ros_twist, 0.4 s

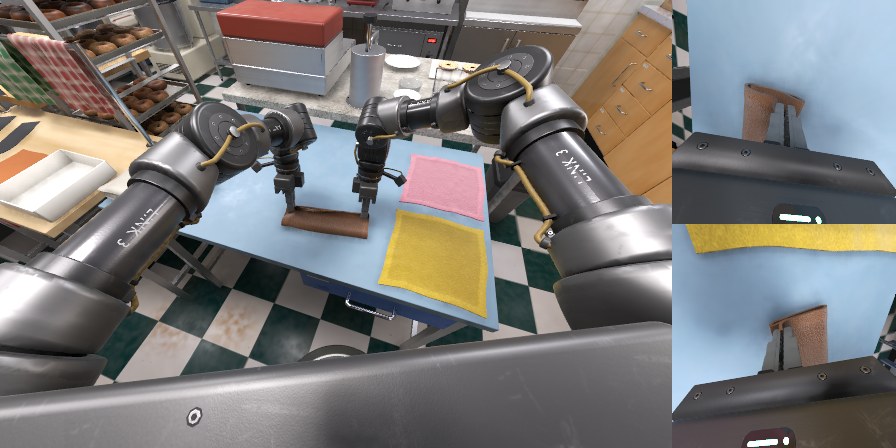R 547 -139 872, -26 7 -96, -93 23 27, 3. L 602 89 872, -26 6 -96, 93 -23 -27, 4. Base. Head -6 54. Camera 123 -8 1421, 58 -6 -81, -10 -100 0

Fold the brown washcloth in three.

right_twist: {linear: {x: 0.002, y: 0.000, z: -0.003}, angular: {x: -0.04, y: -0.10, z: 0.00}}
right_gripper: {position: 0.018}
left_twist: {linear: {x: 0.008, y: 0.001, z: -0.002}, angular: {x: -0.01, y: -0.08, z: 0.00}}
left_gripper: {position: 0.020}
cmd_vel: {linear: {x: 0.000, y: 0.000}, angular: {z: 0.000}}
head: {pan: 0.00, tilt: 0.00}
